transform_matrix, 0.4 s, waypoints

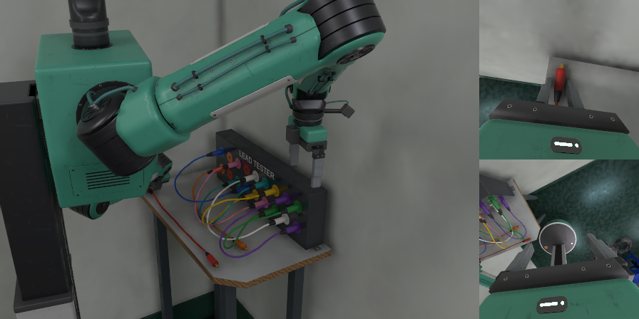R 489 -108 1221, 0 0 -100, 0 -100 0, 110. L 220 677 816, -14 61 -78, 98 21 -1, 30. Base. Camera 20 -1059 1738, 28 86 -42, 95 -31 0
right matrix: 1.000 0.000 -0.002 0.489 0.000 -1.000 -0.001 -0.108 -0.002 0.001 -1.000 1.221; gripper: 0.110
left matrix: -0.163 0.977 -0.136 0.220 0.766 0.213 0.606 0.677 0.621 -0.005 -0.784 0.816; gripper: 0.030
base: 0.000 0.000 0.000

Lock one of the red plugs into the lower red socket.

right matrix: 1.000 0.000 -0.002 0.489 0.000 -1.000 0.000 -0.108 -0.002 0.000 -1.000 1.220
left matrix: -0.162 0.977 -0.137 0.220 0.768 0.212 0.604 0.677 0.619 -0.007 -0.785 0.815; gripper: 0.000
